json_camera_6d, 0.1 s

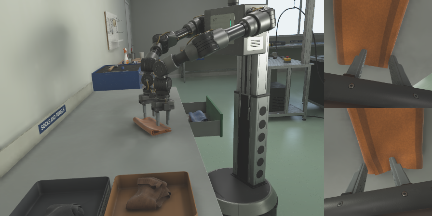R -73 40 1564, 1 97 25, -90 12 -42, 45. L 4 78 1409, 0 97 25, 90 -11 42, 45. Base. Camera 1321, -5 -96 -27
{"right": {"position": [-0.073, 0.040, 1.564], "rotation": [0.439, 0.224, -0.870, -0.898, 0.121, -0.422], "gripper": 0.045}, "left": {"position": [0.004, 0.078, 1.409], "rotation": [-0.435, -0.229, 0.871, 0.900, -0.112, 0.421], "gripper": 0.045}, "base": [0.000, 0.000, 0.000]}

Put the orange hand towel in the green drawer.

{"right": {"position": [-0.074, 0.042, 1.564], "rotation": [0.438, 0.224, -0.871, -0.899, 0.120, -0.422], "gripper": 0.045}, "left": {"position": [0.004, 0.080, 1.410], "rotation": [-0.435, -0.221, 0.873, 0.901, -0.113, 0.420], "gripper": 0.045}, "base": [0.000, 0.000, 0.000]}
